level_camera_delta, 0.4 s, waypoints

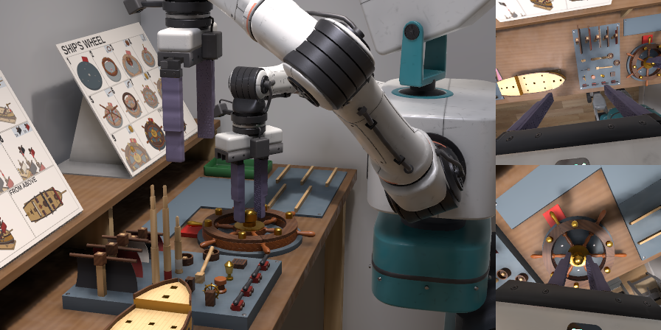R 0 536 1535, 0 100 0, 82 0 58, 37. L -84 295 1162, 0 100 0, 26 0 97, 128. Base. Camera 584, 0 27 96, 100 1 0

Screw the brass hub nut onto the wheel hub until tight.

R500501500500391500500 L500500500 B500500500
